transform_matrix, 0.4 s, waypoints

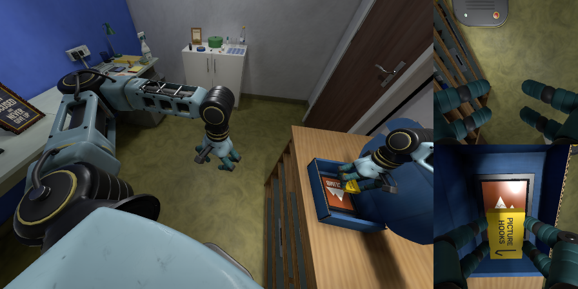R 586 -226 931, 0 0 -100, -35 94 0, 39, tips 19 -27 130, 19 28 131, -19 28 131, -19 -27 131. L 344 193 1012, 0 1 -100, 1 100 1, 32, tips 19 24 109, 19 -24 109, -19 -24 109, -19 24 109. Base. Camera 119 44 1418, 54 36 -76, 56 -83 0
right matrix: -0.938 -0.347 -0.004 0.586 -0.347 0.938 -0.002 -0.226 0.004 0.000 -1.000 0.931; gripper: 0.039; thumb: 0.019 -0.027 0.130; index: 0.019 0.028 0.131; middle: -0.019 0.028 0.131; ring: -0.019 -0.027 0.131
left matrix: -1.000 0.008 0.003 0.344 0.008 1.000 0.005 0.193 -0.003 0.005 -1.000 1.012; gripper: 0.032; thumb: 0.019 0.024 0.109; index: 0.019 -0.024 0.109; middle: -0.019 -0.024 0.109; ring: -0.019 0.024 0.109
base: 0.000 0.000 0.000

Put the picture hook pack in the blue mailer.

right matrix: -0.938 -0.346 0.001 0.586 -0.346 0.938 -0.002 -0.227 0.000 -0.003 -1.000 0.909; gripper: 0.024; thumb: 0.019 -0.012 0.126; index: 0.019 0.003 0.122; middle: -0.019 0.003 0.122; ring: -0.019 -0.002 0.122
left index: 0.019 -0.025 0.109; ring: -0.019 0.024 0.110
